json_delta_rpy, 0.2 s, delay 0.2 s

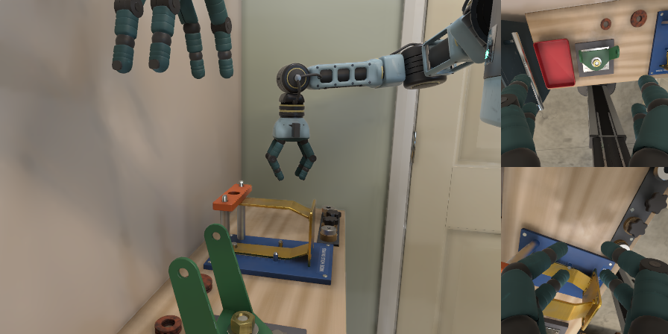R 447 -364 161, 0 1 -100, -87 -49 -1, 35, tips 18 -26 131, 19 26 131, -19 26 131, -19 -26 132. L 428 141 379, 0 0 -100, 0 -100 0, 112, tips 19 66 131, 19 -66 131, -19 -66 131, -19 66 131. Base. Camera 227 471 349, 35 -91 -20, -93 -36 1

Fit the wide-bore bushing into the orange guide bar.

{"right": {"position": {"x": -15.5, "y": -38.5, "z": -18.5}, "rotation": {"roll": 0.1, "pitch": -0.2, "yaw": 4.8}, "grip": 0.29}}
